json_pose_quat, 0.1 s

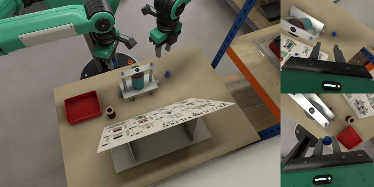R 473 20 221, 0 0 -100, 81 -58 0, 26. L 477 225 202, 1 -1 -100, -32 95 -1, 41. Base. Camera 888 -3 745, -44 13 -89, 34 94 -3
{"right": {"position": [0.473, 0.020, 0.221], "rotation": [0.002, 0.890, 0.456, -0.002], "gripper": 0.026}, "left": {"position": [0.477, 0.225, 0.202], "rotation": [0.003, -0.160, 0.987, -0.003], "gripper": 0.041}, "base": [0.000, 0.000, 0.000]}

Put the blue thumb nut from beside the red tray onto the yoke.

{"right": {"position": [0.487, 0.040, 0.233], "rotation": [0.002, 0.867, 0.498, 0.000], "gripper": 0.000}, "left": {"position": [0.474, 0.247, 0.172], "rotation": [0.002, -0.335, 0.942, -0.003]}}
